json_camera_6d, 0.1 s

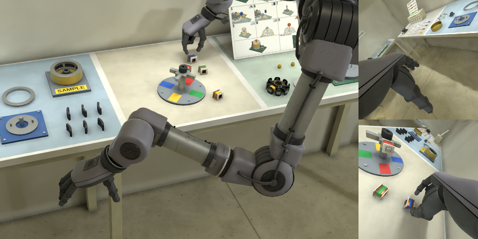R 50 -271 2095, -6 79 61, -94 16 -29, 20, tips 15 22 124, 23 71 126, 5 43 74, -11 40 66, -27 38 59. L -208 178 1284, -5 79 62, 99 12 -7, 96, tips 15 12 123, 26 -105 124, 5 -106 125, -16 -106 122, -40 -102 103. Base. Camera 1131, 5 -79 -62
{"right": {"position": [0.050, -0.271, 2.095], "rotation": [0.326, 0.596, -0.734, -0.944, 0.159, -0.290], "gripper": 0.020, "thumb": [0.015, 0.022, 0.124], "index": [0.023, 0.071, 0.126], "middle": [0.005, 0.043, 0.074], "ring": [-0.011, 0.040, 0.066], "little": [-0.027, 0.038, 0.059]}, "left": {"position": [-0.208, 0.178, 1.284], "rotation": [0.128, -0.607, 0.784, 0.990, 0.122, -0.067], "gripper": 0.096, "thumb": [0.015, 0.012, 0.123], "index": [0.026, -0.105, 0.124], "middle": [0.005, -0.106, 0.125], "ring": [-0.016, -0.106, 0.122], "little": [-0.040, -0.102, 0.103]}, "base": [0.000, 0.000, 0.000]}

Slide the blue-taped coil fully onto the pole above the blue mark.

{"right": {"position": [0.050, -0.268, 2.096], "rotation": [0.330, 0.596, -0.733, -0.942, 0.162, -0.292], "gripper": 0.020, "thumb": [0.015, 0.022, 0.124], "index": [0.023, 0.072, 0.126], "middle": [0.005, 0.043, 0.074], "ring": [-0.011, 0.040, 0.066], "little": [-0.027, 0.037, 0.059]}, "left": {"position": [-0.208, 0.178, 1.284], "rotation": [0.128, -0.607, 0.784, 0.990, 0.122, -0.067], "gripper": 0.096, "thumb": [0.015, 0.012, 0.123], "index": [0.026, -0.105, 0.124], "middle": [0.005, -0.106, 0.125], "ring": [-0.016, -0.106, 0.122], "little": [-0.040, -0.102, 0.103]}, "base": [0.000, 0.000, 0.000]}
